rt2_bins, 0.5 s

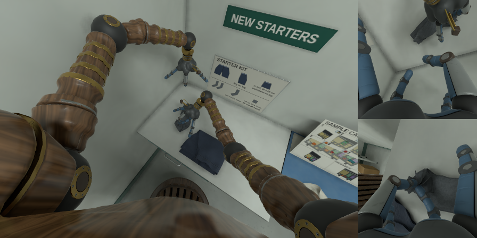R 610 83 853, -40 53 -75, 45 -60 -67, 0, tips 0 -14 175, 126 0 172, 0 6 171, -126 0 172. L 836 90 1074, 0 0 -100, -100 -6 0, 46, tips 0 32 179, 146 0 157, 0 -33 179, -146 0 158. Base. Head 10 58. Camera 107 13 1735, 52 9 -85, 18 -98 0

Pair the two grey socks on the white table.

0 134 119 132 101 110 129 188 128 116 131 138 128 121 128 142 133 118 128 121 128 128 128 128 128 128 195 128 128 128 128 128 128 128 128 128 128 128 128 128 128 128 128 128
